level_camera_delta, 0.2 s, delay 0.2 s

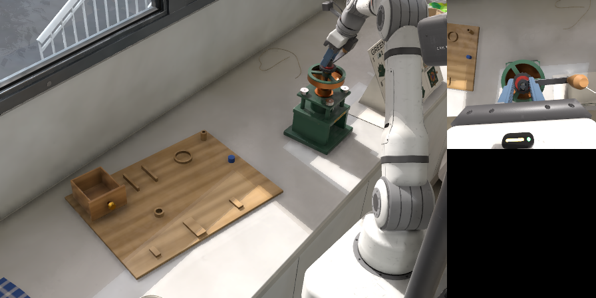R 337 946 1585, -27 94 20, 62 1 79, 31. Base. Camera 1233, 1 64 77, 100 -2 0

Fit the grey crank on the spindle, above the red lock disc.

R501494498 B500500500
